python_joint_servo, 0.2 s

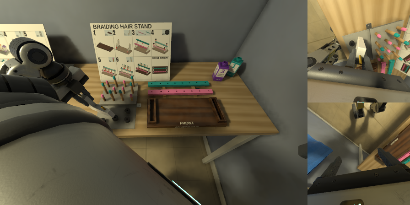R joints 107 56 -80 132 -66 101 -101, 295 -187 291, 0 0 -100, 0 100 0, 110. L joints -43 31 66 142 72 -113 99, 169 417 137, 17 -8 -98, 97 20 15, 17. Torso joints 466. Base. Head 37 53. Camera 99 44 491, 49 37 -79, 60 -80 0
right.servo_j([1.862, 0.981, -1.389, 2.301, -1.160, 1.770, -1.765])
right.gripper.move(0.110)
left.servo_j([-0.746, 0.547, 1.151, 2.472, 1.265, -1.974, 1.723])
left.gripper.move(0.017)
torso.move(0.466)
base.move(0.000, 0.000, 0.000)
head.move(0.645, 0.918)

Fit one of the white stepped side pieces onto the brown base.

right.servo_j([1.863, 0.983, -1.388, 2.300, -1.159, 1.770, -1.766])
left.servo_j([-0.635, 0.759, 0.920, 2.473, 1.262, -1.923, 1.876])
left.gripper.move(0.000)
